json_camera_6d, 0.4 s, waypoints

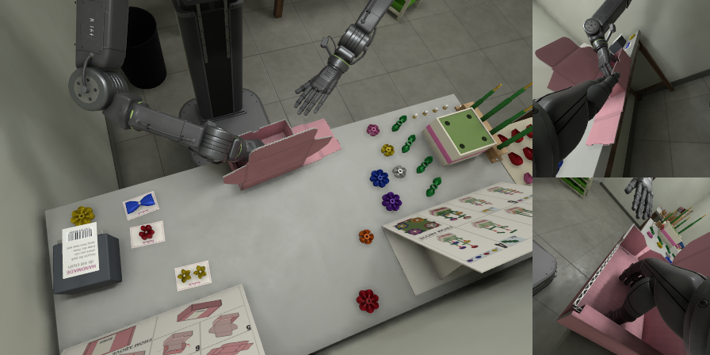R -42 -57 872, -6 37 93, 92 -34 20, 62, tips 13 0 104, 17 76 105, 3 75 105, -11 77 102, -23 77 91. L 139 -240 930, -22 53 82, 60 -58 55, 24, tips 47 -87 63, 23 -120 81, 4 -126 89, -15 -121 82, -34 -104 70. Base. Camera 1584, 7 -37 -93
{"right": {"position": [-0.042, -0.057, 0.872], "rotation": [-0.388, -0.864, 0.321, 0.920, -0.339, 0.199], "gripper": 0.062, "thumb": [0.013, 0.000, 0.104], "index": [0.017, 0.076, 0.105], "middle": [0.003, 0.075, 0.105], "ring": [-0.011, 0.077, 0.102], "little": [-0.023, 0.077, 0.091]}, "left": {"position": [0.139, -0.240, 0.930], "rotation": [-0.767, -0.612, 0.190, 0.601, -0.584, 0.545], "gripper": 0.024, "thumb": [0.047, -0.087, 0.063], "index": [0.023, -0.120, 0.081], "middle": [0.004, -0.126, 0.089], "ring": [-0.015, -0.121, 0.082], "little": [-0.034, -0.104, 0.070]}, "base": [0.000, 0.000, 0.000]}

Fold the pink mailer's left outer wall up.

{"right": {"position": [-0.045, -0.054, 0.881], "rotation": [-0.390, -0.866, 0.313, 0.919, -0.343, 0.194], "gripper": 0.060, "thumb": [0.012, 0.003, 0.105], "index": [0.018, 0.075, 0.105], "middle": [0.003, 0.076, 0.105], "ring": [-0.011, 0.077, 0.102], "little": [-0.023, 0.078, 0.091]}, "left": {"position": [0.126, -0.244, 0.951], "rotation": [-0.858, -0.491, 0.148, 0.469, -0.633, 0.616], "gripper": 0.024, "thumb": [0.047, -0.087, 0.063], "index": [0.023, -0.121, 0.081], "middle": [0.004, -0.129, 0.086], "ring": [-0.014, -0.121, 0.082], "little": [-0.033, -0.104, 0.071]}, "base": [0.000, 0.000, 0.000]}
